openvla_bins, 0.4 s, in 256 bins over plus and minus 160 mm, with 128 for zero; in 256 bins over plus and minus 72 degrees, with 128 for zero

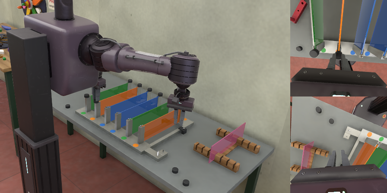R 150 113 1412, -5 90 44, -95 -19 27, 16. L -261 7 1678, -5 90 44, 72 34 -61, 16. Base. Camera 891, 6 -90 -44

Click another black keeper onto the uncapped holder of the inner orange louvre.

128 128 129 128 128 128 38 129 121 125 128 128 128 38 128 128 128
